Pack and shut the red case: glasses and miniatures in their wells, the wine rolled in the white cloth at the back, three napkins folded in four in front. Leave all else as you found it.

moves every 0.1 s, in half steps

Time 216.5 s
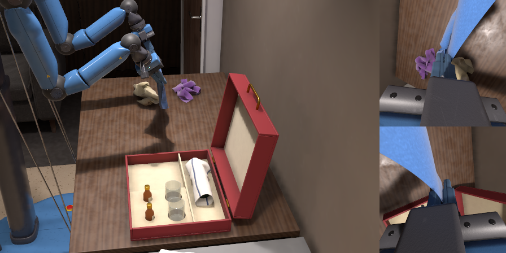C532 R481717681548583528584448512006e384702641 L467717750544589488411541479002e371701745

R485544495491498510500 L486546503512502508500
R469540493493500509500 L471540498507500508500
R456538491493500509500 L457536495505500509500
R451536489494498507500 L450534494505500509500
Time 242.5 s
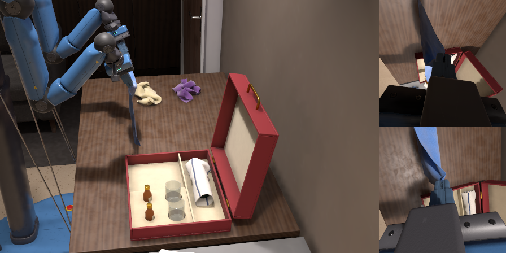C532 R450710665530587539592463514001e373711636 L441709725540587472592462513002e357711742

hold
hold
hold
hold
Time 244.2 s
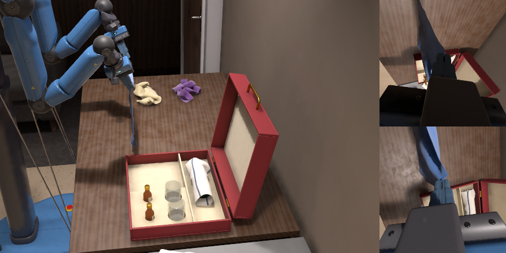C532 R450710663531587539591461514001e371711635 L440711728541587472591461514002e355711742

hold
hold
R500500500
hold
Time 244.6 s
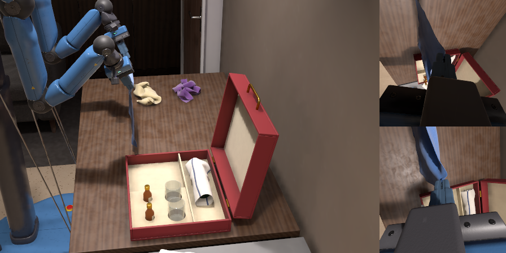C532 R450710663531587539591461514001e371711635 L440711728541587472591461514002e355711742

hold
hold
R500500500
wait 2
R501502497497500499500 L499502503502500499500
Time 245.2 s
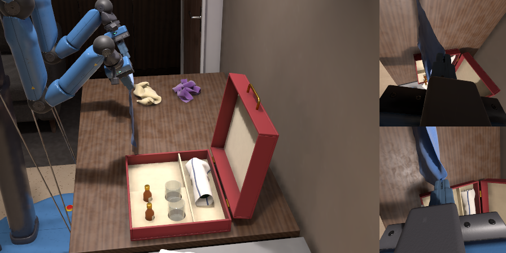C532 R450711663531587539591461514001e371711635 L440711728541587472591461514002e355711742

R500502496496500500500 L500504504504498500500
R500502494496502500500 L498502505
R500502494 L498502505503498501500
R499502498497502499500
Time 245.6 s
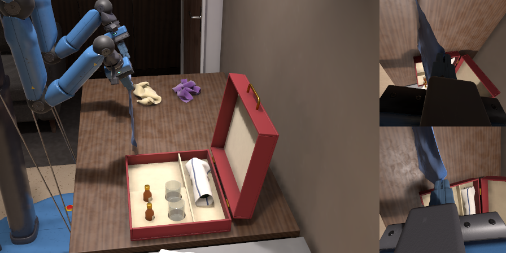C532 R450711662532588536591461514001e371711635 L440711729541587475591461514002e354711742

hold
hold
hold
hold
hold
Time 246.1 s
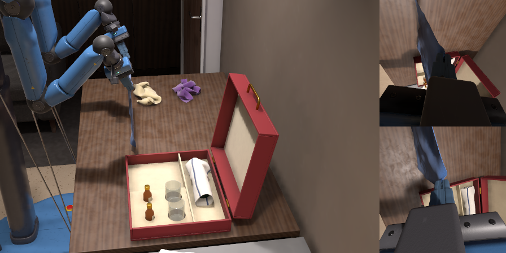C532 R450711662532588536591461514001e371711635 L440711729541588475591461514002e354711742

R508506499501500502500 L510506503501500502500
R518514502500500504500 L519516504501500504500
R527524504498500507500 L527524504500500506500
R534530506498500507500 L534528506498500507500
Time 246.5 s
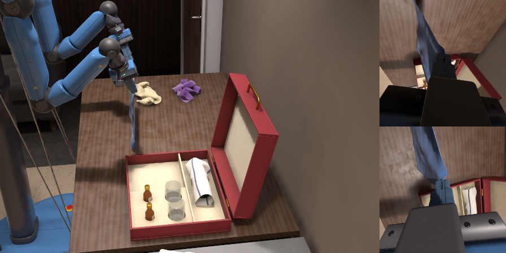C532 R455715662528589535593465514001e374711636 L444715730538589475592465514002e357711742

R536532505497500508500 L537530507499500509500
R536530505497500508500 L536530505501498508500
R536530505498500507500 L534530506501498508500
R534530504498500505500 L534530506500500506500
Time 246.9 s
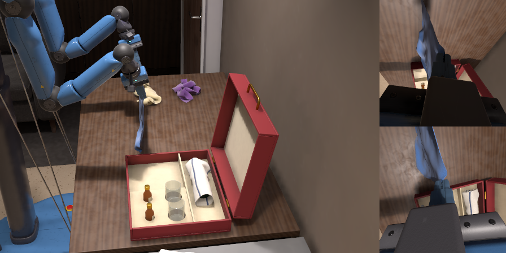C532 R463723664523591534595471515001e380710636 L453722731532591475595471514002e364710742

R534530504496500506500 L534530506500500506500
R536530505497502508500 L534530506501498508500
R536530505497502508500 L534530506501498508500
R536530503496500506500 L536530505501500508500
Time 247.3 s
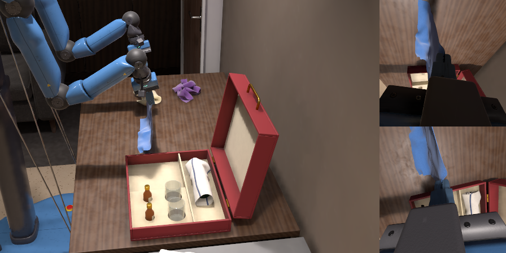C532 R470729665518593532596476515001e387708638 L459729732527593475596476515002e371709743

R536530503496500506500 L534530506503500507500
R534530504496500506500 L534530506502498506500
R534530504498502505500 L534532506500498506500
R534530504498502505500 L534532506500500506500
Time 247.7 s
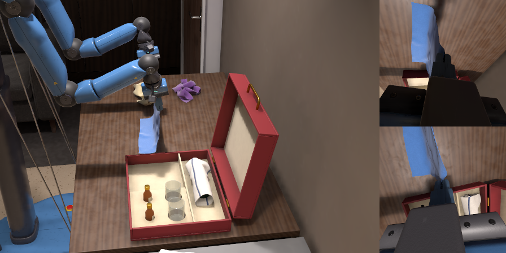C532 R479737666513595529597482515001e395706639 L468737733521595476597482515002e379707743

R534532506498500505500 L534530506502500506500
R534532506497500503500 L535530508
R534532504497500503500 L533532507501500504500
R534532504496500506500 L533532507500500506500
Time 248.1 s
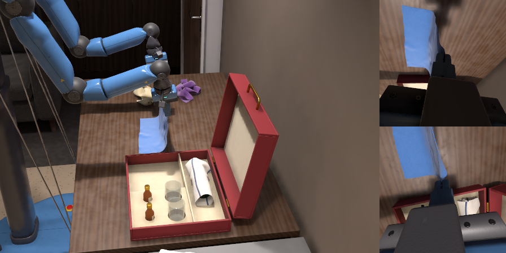C532 R486744667509596527598486515001e402703640 L476744735518596477598485515002e386704744

R534532504496500506500 L534530506502498506500
R534530504497500503500 L533530507502498506500
R527522503499502503500 L526524505501500504500
R518514502499502503500 L519516504501500502500
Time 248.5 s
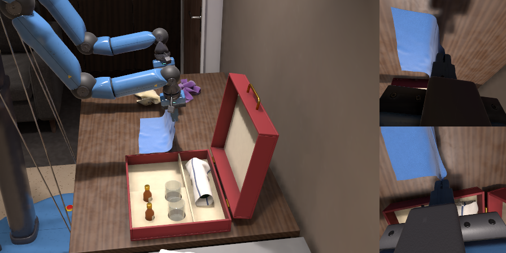C532 R493750668506596526598490515001e410699641 L483750736514596477598489515002e394700744

R506506500498500501500
R500500500
hold
hold
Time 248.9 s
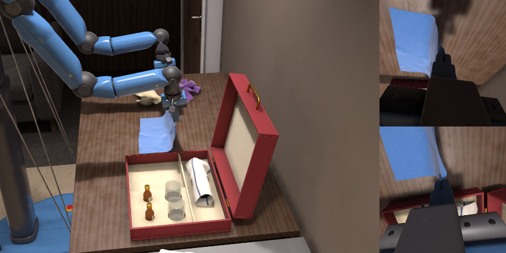C532 R493751668506597525598490515001e411698642 L483750736514596478598489515002e395699744

L500500500501500502500
hold
hold
hold
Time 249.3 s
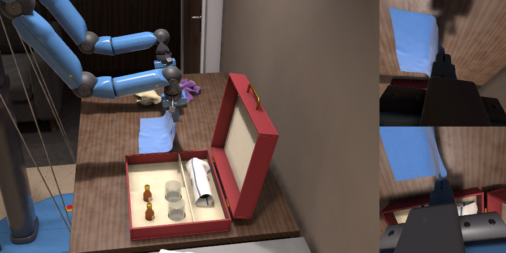C532 R494751668506597525598490515001e411698642 L483751736513597478598490515002e396699744

hold
hold
R493506498500500496500 L494504500500500496500
R484512498501502491500 L487512499501502491500
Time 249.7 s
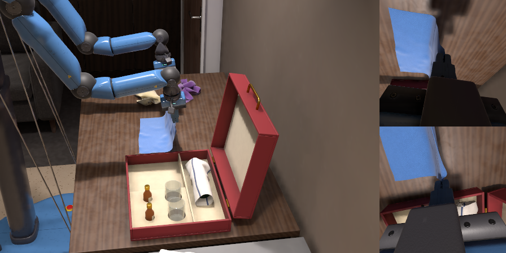C532 R493752668508596525598488515001e410699642 L483752736516596478598487515002e394700744

R475518497501502487500 L478518498501502487500
R471520496502502484500 L473520497502502484500
R468522495502502482500 L471522498502502484500
R468522495502502482500 L471522498502502482500
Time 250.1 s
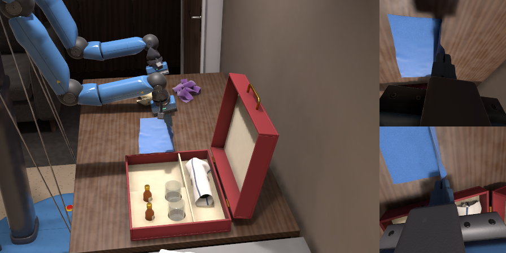C532 R486756667520594527596476513001e397705640 L477756735526594479596476513002e383705743

R469524497502502482500 L473524497502502482500
R469522497502502482500 L473524497502502482500
R468522495502504482500 L473524496502502484500
R468522495502504482500 L473522496502502484500
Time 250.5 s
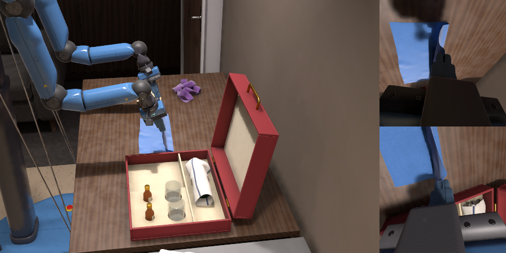C532 R480761667532591527593464511001e383710638 L472761734537591479593465511002e370709743

R471524496502502482500 L473522497504502481500
R471524496502502482500 L473526497504502481500
R471526496502502484500 L475528497502502482500
R473528497501500485500 L478528498502500484500
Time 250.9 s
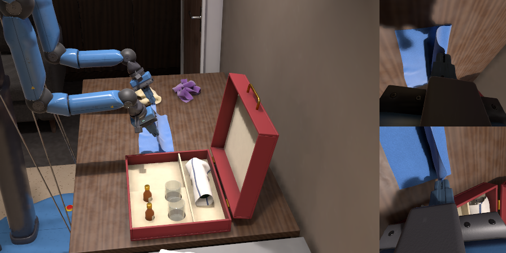C532 R473767666545585528587451509001e370711636 L465767733549585480587451509002e358711742

R475528497501500485500 L478528498502500484500
R473530496502502484500 L478528498502500484500
R473530496502502484500 L478530498502500484500
R473528496502500484500 L478528498502502484500
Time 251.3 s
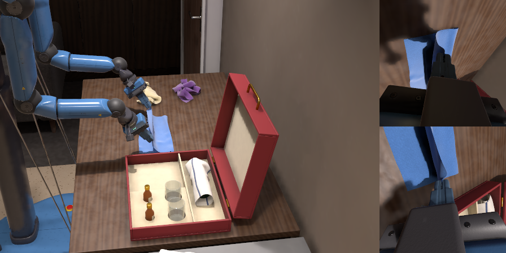C532 R467774665555579529581441508001e359711634 L461774733559579481581441507002e349711742

R473528496502500484500 L478528498502502482500
R473528496501502485500 L478528498501500485500
R478532498500500489500 L480532497500500489500
R482534498500500494500 L484534498502500493500
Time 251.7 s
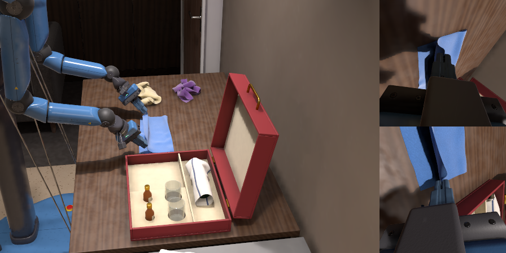C532 R462781665562573530575434507001e352711632 L456780732566572481574434506002e342711741

R489528498 L489530500
R493520498 L494520500
R497512499 L496510501
hold
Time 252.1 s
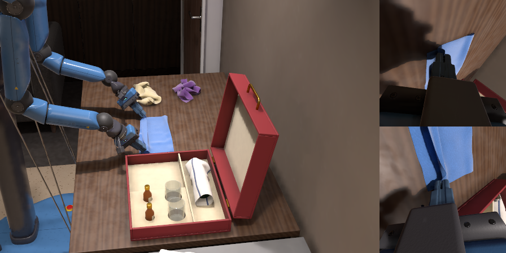C532 R461784664562573529574434507001e352711632 L455784732567572482574433506002e342711741

L500500500
hold
R499498498500500500515 L500498500500500500514
hold
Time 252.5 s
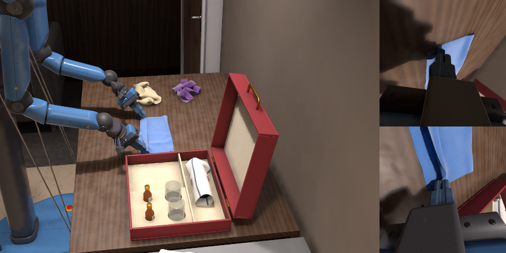C532 R461784664562573529574434507001e352711632 L455784732567572482574433506002e342711742

R500500500
hold
hold
hold
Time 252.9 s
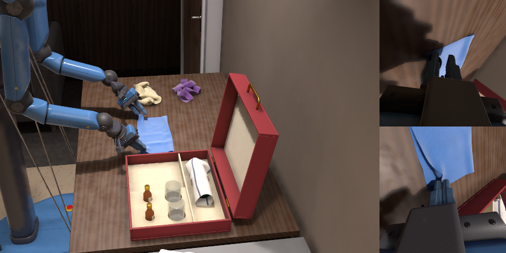C532 R461784664562573529574434507010e352711632 L455784732567572482574433506016e342711741

hold
hold
hold
L500500500
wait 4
R489494500 L489494500
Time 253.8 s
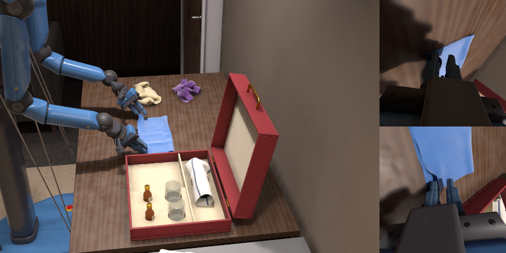C532 R460784664562573529574434507016e352711632 L455784732567572482574433506016e342711741

R478488498500500500503 L480488497500500500503
R470480494 L471484498501500502500
R467474493499502503506 L468480500501500504507
R470468490498504507500 L474476504505498509500
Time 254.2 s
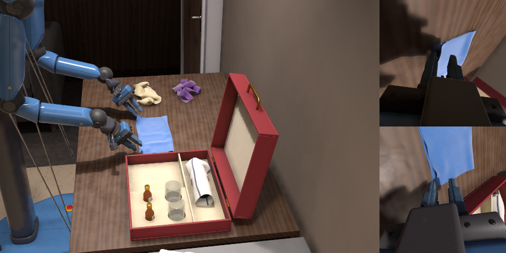C532 R455780663562573529575434507022e345709631 L449781732566573482575434506021e336710741

R479464485495506510504 L484476508508496514506
R484462481494506513500 L491476510508496516500
R485462482496506512504 L490476513508498516503
R485460482495506510500 L490476513509498518500
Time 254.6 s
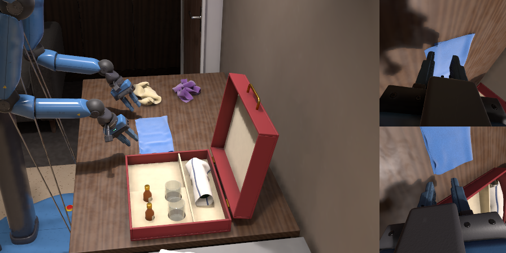C532 R450771659556580523581442505030e341708630 L446775735556582489583444504030e334710742

R483458483494508513504 L488474513509496518504
R481460484494508513500 L487474511508496516500
R483462483495506510500 L489474511508496516500
R488470485497504510500 L492480507507498512500
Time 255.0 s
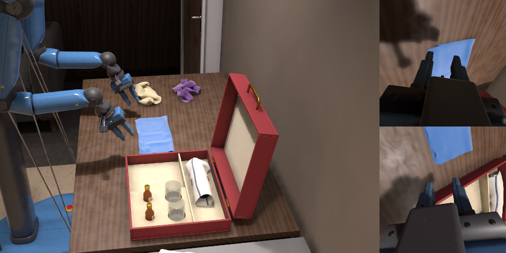C532 R446762655550585517586449502034e339707629 L443769737546589496589454503034e336710742

R492478490498504507500 L495488504505498509500
L497494503
R500498500498500501500 L500496500501500502503
R500500500
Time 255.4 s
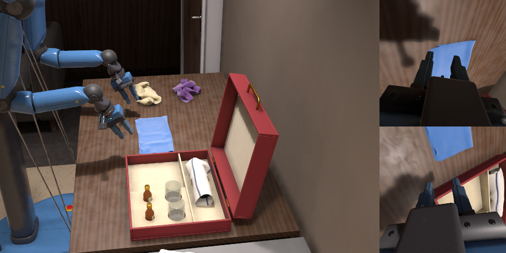C532 R445760655548586516587451502034e339708630 L443768737543590498590457503035e338711742

L500500500
hold
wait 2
B500493500
B501482500
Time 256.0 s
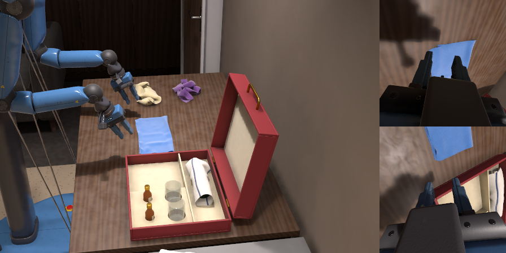C532 R445760654548586515587451502034e339707629 L443768737543590498590457503037e338711741

B502469500
B503459500
B504453500
B504451500
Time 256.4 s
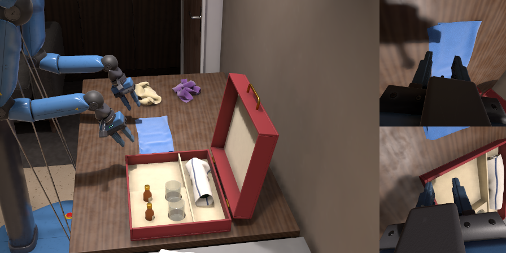C532 R448760641548586515587451502034e342707612 L445768724543590498590457503037e341711725

B503453500
B503460500
B503469500
B502480500
